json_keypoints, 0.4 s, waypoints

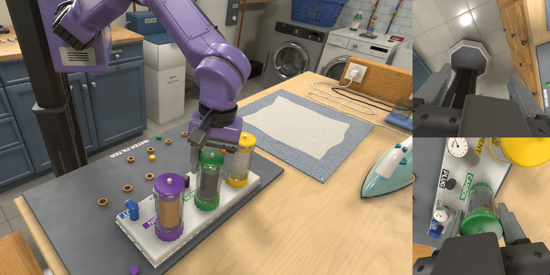R 375 -715 145, 0 0 -100, 91 -41 0, 55. L 417 -75 247, 0 0 -100, 0 -100 0, 94. Base. Camera 244 -1114 509, 23 79 -56, 97 -22 8
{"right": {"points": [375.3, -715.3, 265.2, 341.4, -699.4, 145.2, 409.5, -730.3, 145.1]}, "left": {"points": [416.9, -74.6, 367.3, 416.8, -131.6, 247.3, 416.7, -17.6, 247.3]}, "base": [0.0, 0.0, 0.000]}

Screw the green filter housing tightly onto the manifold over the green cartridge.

{"right": {"points": [375.1, -715.2, 264.4, 356.5, -686.6, 144.4, 394.4, -742.9, 144.3]}, "left": {"points": [417.1, -74.5, 367.2, 417.0, -131.5, 247.2, 416.9, -17.5, 247.1]}}
